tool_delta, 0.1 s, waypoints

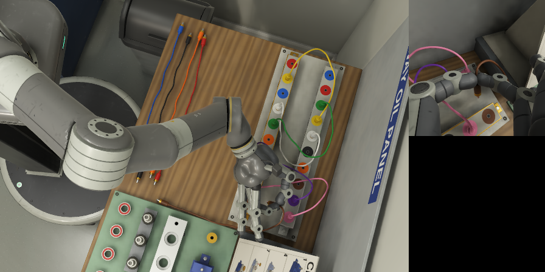R 186 1298 124, 48 55 -68, -75 -14 -64, 0, tips 0 -12 158, 30 94 177, 0 8 163, -30 107 171. Base. Camera 1408, 0 97 23, 100 0 0

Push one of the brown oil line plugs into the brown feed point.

R501500500t500505497i500500500m500489493r500500500 B500500500
